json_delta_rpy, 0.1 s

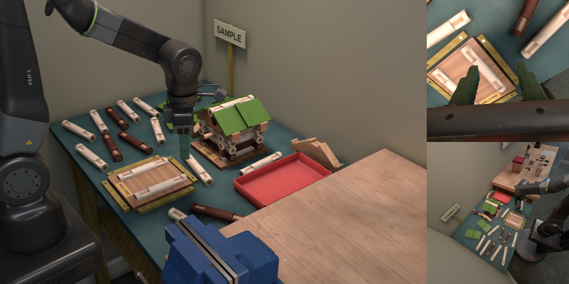R 415 -118 162, 0 1 -100, -58 -82 0, 48. Base. Camera -93 -884 743, 52 67 -52, 79 -62 -1

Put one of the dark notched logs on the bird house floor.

{"arm": {"position": {"x": 3.5, "y": -15.8, "z": -11.3}, "rotation": {"roll": 0.3, "pitch": 0.1, "yaw": -4.1}}}
